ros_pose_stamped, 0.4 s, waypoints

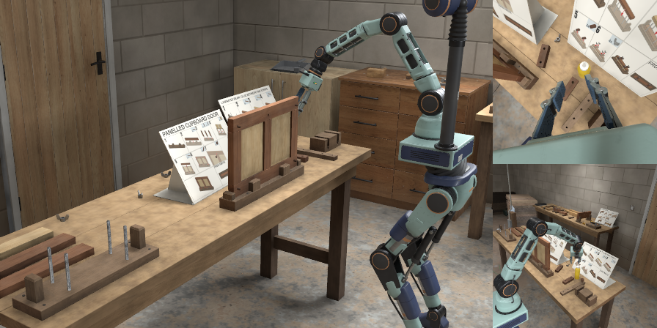R 627 107 218, 30 37 -88, 81 -59 3, 50. Base. Camera -825 2538 905, 55 -77 -32, -82 -58 0
pose: {position: {x: 0.6268, y: 0.1068, z: 0.2185}, orientation: {x: -0.863, y: -0.442, z: -0.224, w: 0.097}}
gripper: {position: 0.0497}
base: {forward: 0.0000, left: 0.0000, turn_left: 0.000}

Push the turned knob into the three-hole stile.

pose: {position: {x: 0.6555, y: 0.0557, z: 0.1659}, orientation: {x: -0.755, y: -0.627, z: -0.157, w: 0.113}}
base: {forward: -0.0001, left: 0.0001, turn_left: 0.000}
